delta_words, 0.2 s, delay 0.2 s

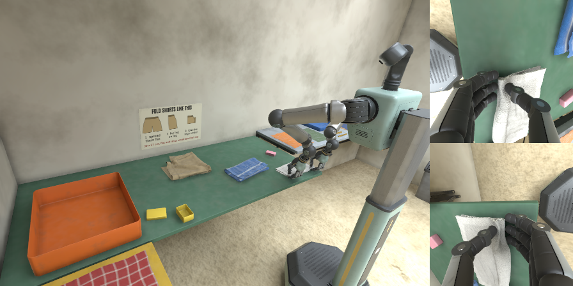R 769 803 1450, -20 93 32, 49 38 -79, 14, tips 0 -17 145, 23 15 147, 0 15 147, -23 15 146. L 568 802 1326, -19 93 32, -47 -38 80, 11, tips 0 15 145, 23 -14 147, 0 -14 146, -23 -14 147. Base. Camera 830, 3 42 91, 100 -7 0

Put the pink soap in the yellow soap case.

R right 5 up 4 near 9 open 7t500497499i500502500m500503500r500502500 L right 5 up 4 near 9 tipaway 0 open 8t500504500i500497499m500497500r500497499 B500500500
